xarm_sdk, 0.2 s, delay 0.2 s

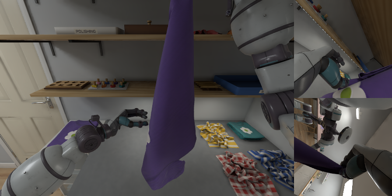R 559 -99 1659, -2 98 -20, -100 -2 0, 0, tips 21 48 154, 31 64 155, 7 62 153. L 645 16 1190, 4 -100 -7, -100 -4 1, 52, tips 21 -22 153, 30 -95 154, 6 -94 154. Base. Head 0 26. Camera 175 0 1529, 90 0 -43, 0 -100 0
right.set_servo_cartesian([559.3, -99.4, 1659.5, 179.6, 78.3, -89.5])
right.set_gripper_position(0)
right.move_thumb(21.4, 47.8, 153.6)
right.move_index(30.9, 63.6, 155.3)
right.move_middle(7.1, 62.2, 153.3)
left.set_servo_cartesian([644.8, 15.6, 1190.2, 174.0, -85.9, -81.9])
left.set_gripper_position(370)
left.move_thumb(21.5, -22.1, 153.5)
left.move_index(30.0, -94.5, 154.2)
left.move_middle(5.7, -94.1, 154.1)
base.move(0.0, 0.0, 0.0)
head.move(0.0, 25.7)

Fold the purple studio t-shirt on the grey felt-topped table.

right.set_servo_cartesian([559.1, -99.5, 1660.0, 179.6, 78.3, -89.4])
right.move_thumb(26.4, 87.3, 134.8)
right.move_index(27.8, 35.7, 141.9)
right.move_middle(6.8, 51.5, 148.1)
left.set_servo_cartesian([636.8, -16.4, 1194.0, 173.2, -86.0, -84.0])
left.move_thumb(20.8, -21.2, 153.4)
base.move(0.0, 0.2, 0.0)
